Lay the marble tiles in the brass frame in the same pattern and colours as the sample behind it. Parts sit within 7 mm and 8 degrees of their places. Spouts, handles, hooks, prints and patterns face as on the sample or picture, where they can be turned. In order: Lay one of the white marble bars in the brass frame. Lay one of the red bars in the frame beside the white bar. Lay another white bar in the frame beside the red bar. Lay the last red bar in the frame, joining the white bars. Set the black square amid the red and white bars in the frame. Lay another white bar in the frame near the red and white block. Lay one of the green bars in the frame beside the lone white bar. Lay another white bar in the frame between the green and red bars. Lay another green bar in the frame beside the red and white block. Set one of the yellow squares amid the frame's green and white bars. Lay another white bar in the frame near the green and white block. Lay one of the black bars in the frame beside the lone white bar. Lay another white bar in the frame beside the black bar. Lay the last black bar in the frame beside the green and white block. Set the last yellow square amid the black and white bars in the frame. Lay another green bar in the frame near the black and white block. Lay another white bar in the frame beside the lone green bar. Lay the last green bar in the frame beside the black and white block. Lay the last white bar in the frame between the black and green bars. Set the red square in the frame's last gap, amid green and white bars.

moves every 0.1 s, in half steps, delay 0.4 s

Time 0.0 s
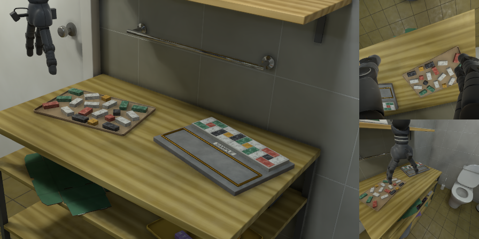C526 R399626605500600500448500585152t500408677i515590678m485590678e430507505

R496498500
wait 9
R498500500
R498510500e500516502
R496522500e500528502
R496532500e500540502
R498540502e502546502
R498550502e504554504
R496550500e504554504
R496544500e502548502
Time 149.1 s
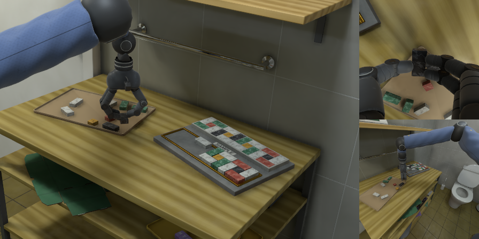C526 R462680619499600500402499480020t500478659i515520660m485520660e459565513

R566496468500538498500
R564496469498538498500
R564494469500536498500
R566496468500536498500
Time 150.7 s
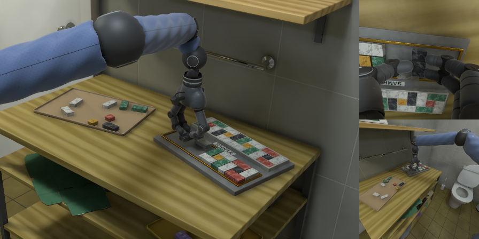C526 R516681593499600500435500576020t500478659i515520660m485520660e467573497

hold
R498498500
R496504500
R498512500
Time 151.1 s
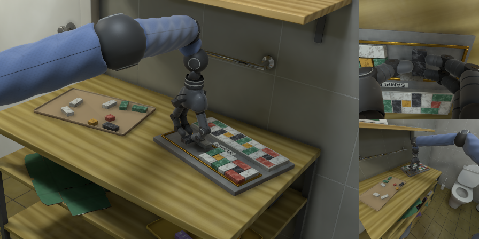C526 R517683593500600500438500579020t500478659i515520660m485520660e468575496

R498518500
R498518500
R498512500
R498506500t500502499
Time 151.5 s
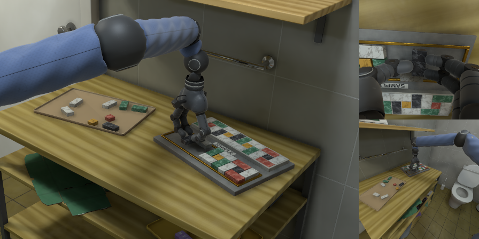C526 R517684593499600500438500579020t500478659i515520660m485520660e468575496

Rt500501500i500499500m500499500
Rt500499500i500501500m500501500
R496496498t500498500i500503500m500503500
Rt500497500
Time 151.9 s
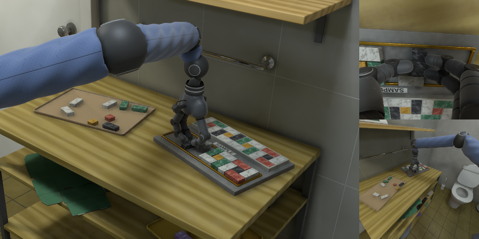C526 R517688593499600500438500579020t500478659i515520660m485520660e469578497

Rt500498500i500503500
hold
hold
hold
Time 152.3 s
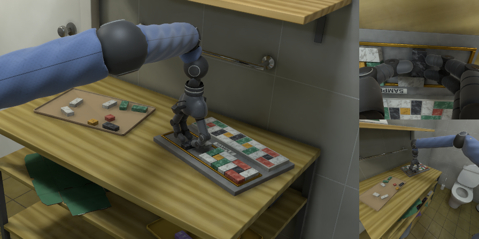C526 R517688593500600500438500579022t500476659i515521661m485522660e469578497

hold
R498488500
R496480500
R487472507500498500500
R475470516500496500500
R458470530500494500500e490486523
R443472541500492500500e486482529
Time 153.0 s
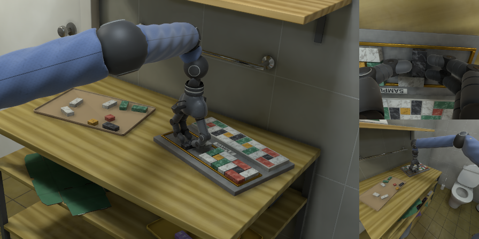C526 R517688593499600500438500579025t500475659i515524661m485523660e469578497

R426478552500490500500
R415490559500488500500
R411496564500488500500
R411496566500488500500e482500554
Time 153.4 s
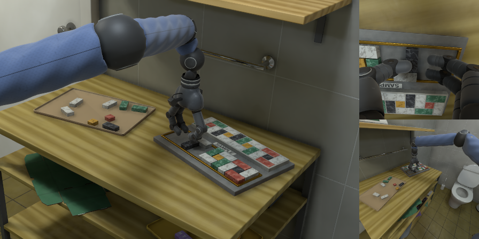C526 R512683597499600500436500577025t500475659i515524661m485523660e467574498

R413496564500490500500e481498556
R411496564500490502500e479498556
R411496566500488502500e471488561
R411498564500488500500e463478565
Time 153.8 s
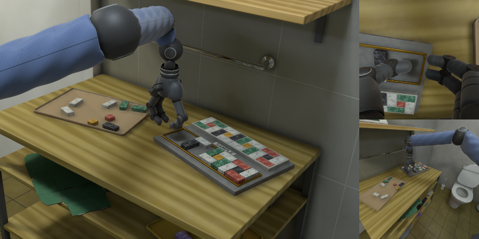C526 R498680607500600500431500572025t500475659i515524661m485523660e464572505

R411496564502488500500e465484561
R411496564502488500500
R413496564500490500500
R411496564500490500500
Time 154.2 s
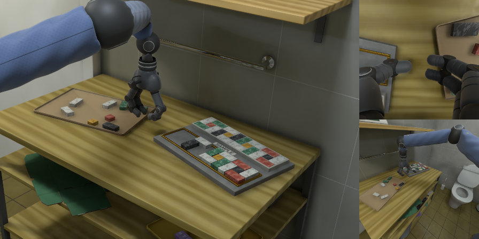C526 R479680621499600500425500566025t500475659i515524661m485523660e459569517

R411498564502488502500e463504565
R411498564502488502500
R411496564500488500500
R411496564500490500500
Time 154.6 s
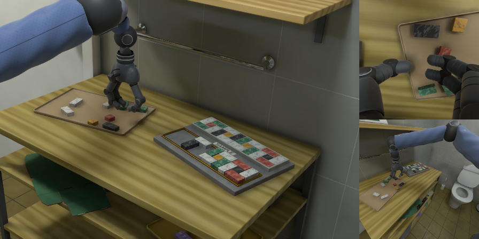C526 R458680637500600499419500559026t500475659i515524661m485523660e451566530

R413496566502490500500e450508568
R415500563502488500500e447506565
R417508559500488500500
R424518553500490500500
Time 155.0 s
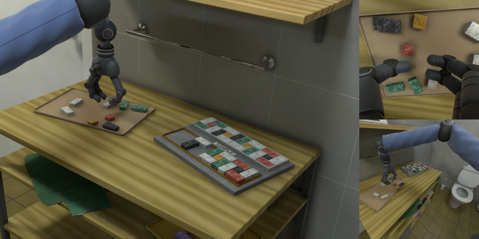C526 R439680651500600499414500551026t500475659i515524661m485523660e442566544

R439522543502490500500
R453522534502490500500
R468516521
R479512512500496500500
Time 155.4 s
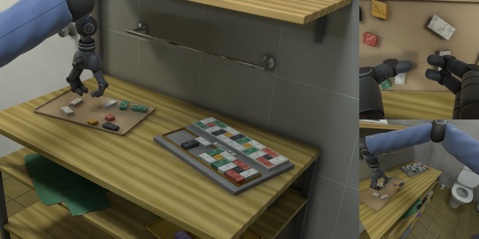C526 R420681665500600499410500544026t500475659i515524661m485523660e431567558

R490506505
hold
hold
hold
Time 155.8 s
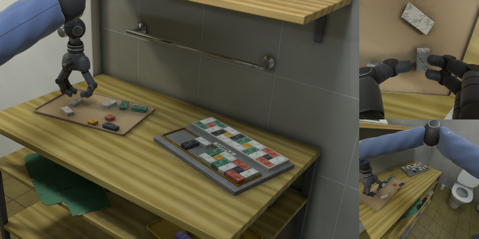C526 R410686672500600500408500538026t500475659i515524661m485523660e424571566

R498504500
R496512500
R496518500
R496516500
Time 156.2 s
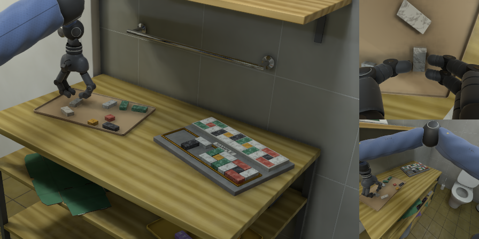C526 R409687673500600499407500537026t500475659i515524661m485523660e423572567

R498510500
R498504500
hold
R496500498t500506500i500495500m500496500
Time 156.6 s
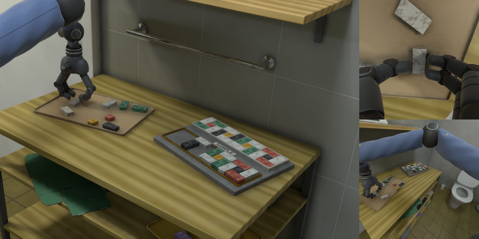C526 R409690673500600499407500537026t500475659i515524661m485523660e424573567

Ri500494500m500495500
Rt500506500m500495500
Rt500500499i500499499m500499499
Rt500501498i500498498m500498498
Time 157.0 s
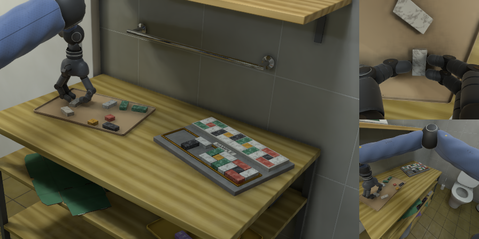C526 R409692673500600500407500537026t500475659i515524661m485523660e424575568

Rt500503497i500497497m500497498
Rt500503498i500497498
Ri500497499
hold
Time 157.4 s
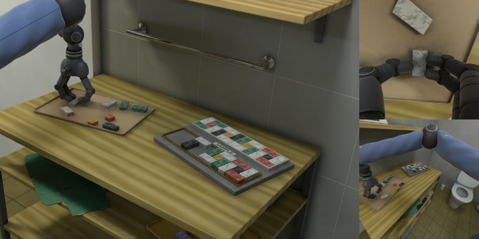C526 R409692673500600500407500537020t500478660i515521661m485521661e424575568

hold
R498494500
R498492500
R498488500e494496502
R498484498e494494502
R496480498e494492501
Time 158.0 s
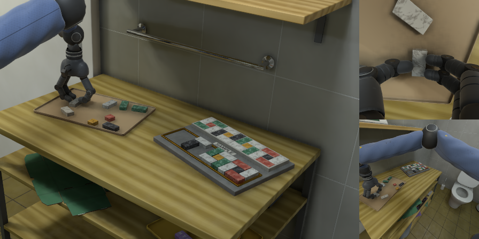C526 R409692673500600500407500537020t500478659i515520660m485520660e424575568

R498476498
R505474494500496500500
R515474487500492500500
R528474476500488500500
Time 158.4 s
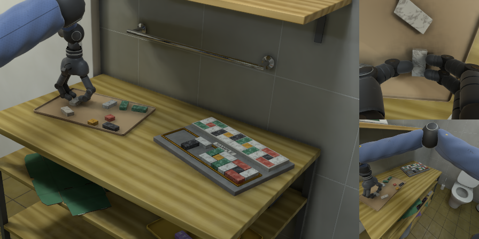C526 R409690673500600500407500537020t500478659i515520660m485520660e424573567

R541476464500486500500
R556478451500482500500
R567482440500480500500
R577484435500480500500e543480442
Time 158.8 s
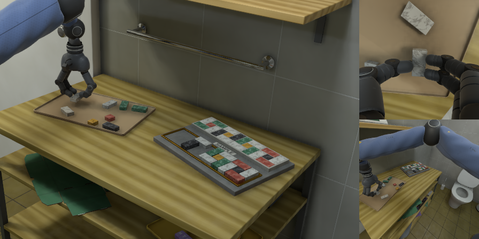C526 R410685672500600500406500534020t500478659i515520660m485520660e424570565

R581488431500480500500e541480440
R581492431500478500500e541486440
R581496431500478500500e539490443
R581498431498480500500
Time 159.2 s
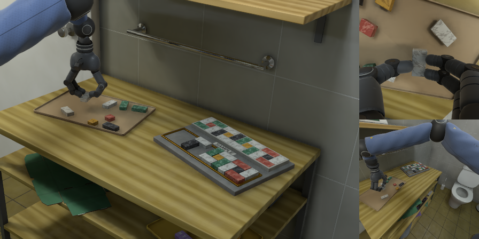C526 R423681662500600500402500522020t500478659i515520660m485520660e433565555

R581498431498480500500
R582496431500480498500
R582496431500480498500e539508439
R581496431500478500500e541520440
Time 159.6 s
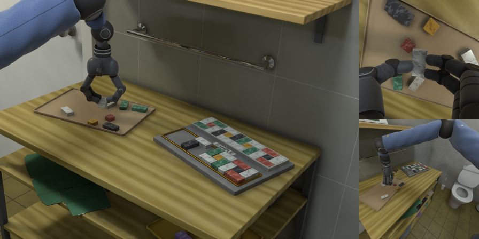C526 R441680647499600501400499506020t500478659i515520660m485520660e442560540

R581498431500478500500e535514443
R582498431500480498500e526504448
R581496431500480498500e528514447
R581496431500480500500e532526447
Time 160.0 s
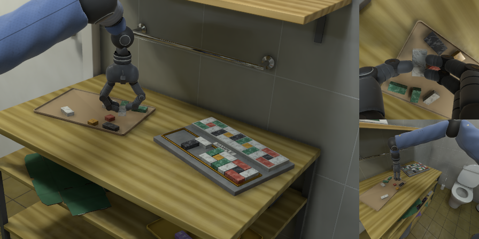C526 R457680634500600500400500493020t500478659i515520660m485520660e451559526

R582496431498480500500e526520452
R582496431500480498500e519508458
R581496433500478498500e513502461
R581496431500478498500e519518458
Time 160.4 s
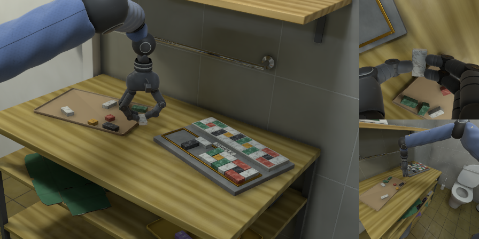C526 R478680617499600501403500475020t500478659i515520660m485520660e458561512

R581496431500480498500e523530460
R577498433500480498500
R569496442500480498500
R554498453500482498500
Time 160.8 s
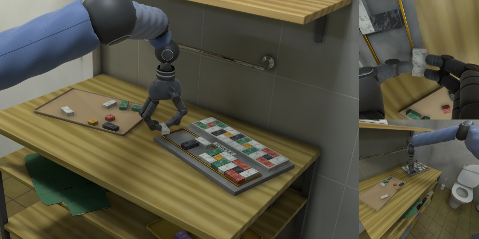C526 R494680604499600500408499462020t500478659i515520660m485520660e462562500

R541504464498484498500
R526508476498488500500
R513510487500494500500e508524501
R505504494500498498500
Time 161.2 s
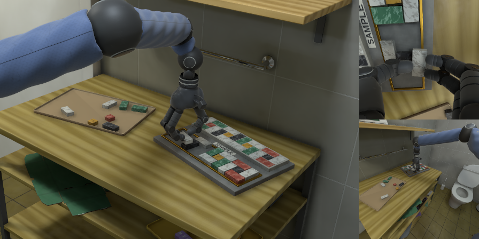C526 R514680588499600501416500446020t500478659i515520660m485520660e466566491

hold
R496494500
hold
R498498500
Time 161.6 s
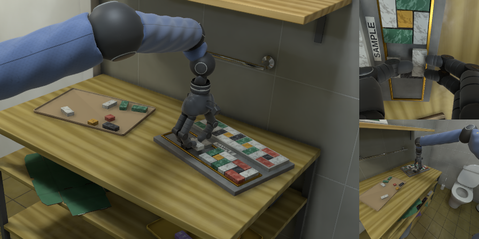C526 R521683582499600500421499438020t500478659i515520660m485520660e467568489

R498506498
R496514498500498500500
R496518498
R496518498
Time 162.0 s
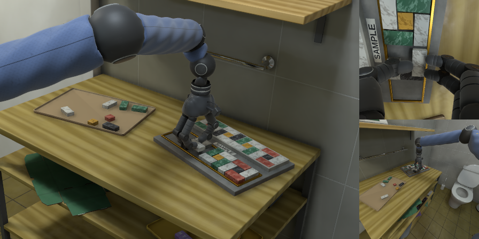C526 R521683582500600500422500438020t500478659i515520660m485520660e467568489

R496512498
R498506498i500498499m500498499
R498500500t500501500i500499500m500499500
Rt500499500i500501500m500501500
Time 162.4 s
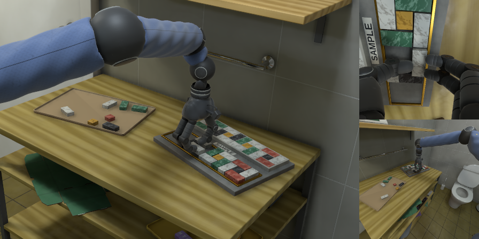C526 R521686582499600500422499437020t500478659i515520660m485520660e468570489

Rt500497500i500502500m500502500
Ri500503500m500503500
hold
hold
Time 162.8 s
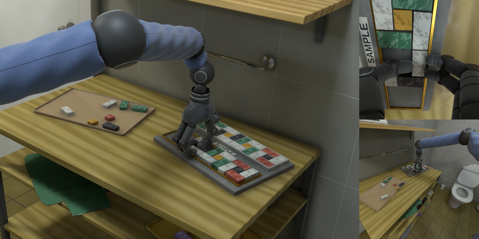C526 R521689582500600500422499437020t500478659i515520661m485520660e468571489

hold
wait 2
R496488498
R496480500
R488472505500498500500
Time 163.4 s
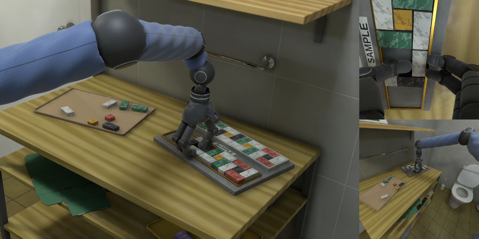C526 R521689582499600500422499437026t500475659i515523661m485523660e468571489

R475470514500496500500
R456468524500494500500
R441472533500494500500
R425480544500494500500e490486523
R414488551500492500500
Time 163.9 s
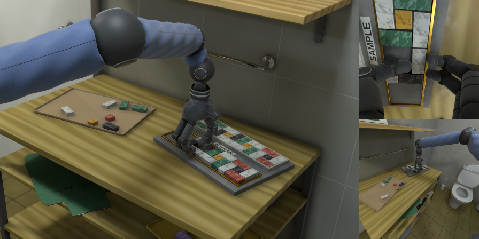C526 R521686582499600500422499437026t500475659i515523661m485523660e468569489

R408494554500492500500
R408498552500492500500
R408498554500492500500
R408496554500492502500e488496543
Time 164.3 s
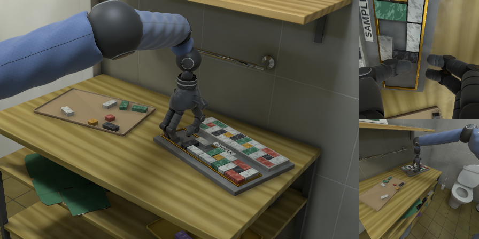C526 R511681588500600500425500434026t500475659i515523661m485523660e466565491

R408496554500492502500e486496545
R408494554500492500500e486498545
R408496552502492500500e484498548
R410498552502492502500
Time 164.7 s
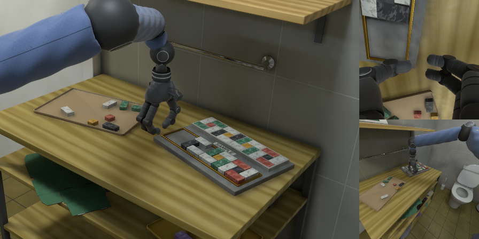C526 R489680601501600500429500429026t500475659i515523661m485523660e464564497

R416508549500492502500
R423516545500492500500
R435522538500492500500
R450522528500494500500
